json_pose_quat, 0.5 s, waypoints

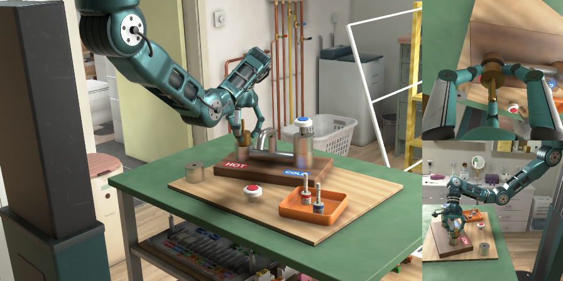R 588 147 122, 0 0 -100, -6 -100 0, 41, tips 0 -29 152, 25 14 152, -25 14 152. Base. Camera -512 -925 631, 63 70 -32, 73 -68 -6
{"arm": {"position": [0.588, 0.147, 0.122], "rotation": [0.001, 0.999, -0.032, -0.001], "gripper": 0.041, "thumb": [0.000, -0.029, 0.152], "index": [0.025, 0.014, 0.152], "middle": [-0.025, 0.014, 0.152]}, "base": [0.000, 0.000, 0.000]}

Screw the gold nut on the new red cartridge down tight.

{"arm": {"position": [0.586, 0.146, 0.137], "rotation": [0.001, 0.999, -0.035, -0.002], "gripper": 0.072, "thumb": [0.000, -0.044, 0.152], "index": [0.040, 0.023, 0.152], "middle": [-0.038, 0.022, 0.152]}}
